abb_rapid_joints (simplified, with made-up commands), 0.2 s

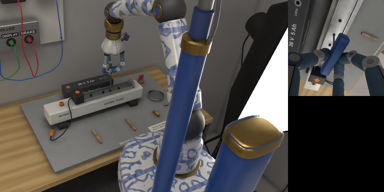R joints 2 26 6 95 -4 60 -170, 533 17 1044, -1 -1 -100, -100 8 1, 9, tips 0 -18 145, 6 8 142, -4 8 141. Torso joints 582. Base. Camera -475 548 1797, 65 -46 -61, -50 -86 11
MoveAbsJ [2.0,25.9,5.9,94.9,-3.8,59.9,-170.2], v10, fine, tool0;
g_MoveTo 8.7;
Set_thumb [0.0,-18.3,144.7];
Set_index [5.6,7.8,142.2];
Set_middle [-3.7,8.3,141.3];
Set_torso [581.7];
Set_base [0.0,0.0,0.0];

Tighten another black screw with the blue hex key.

MoveAbsJ [-1.2,26.2,1.9,94.4,-1.4,60.3,-149.4], v80, fine, tool0;
g_MoveTo 36.0;
Set_thumb [0.0,18.1,118.8];
Set_index [-25.6,-14.8,105.5];
Set_middle [26.2,-15.1,106.7];
Set_base [-0.1,0.1,0.0];
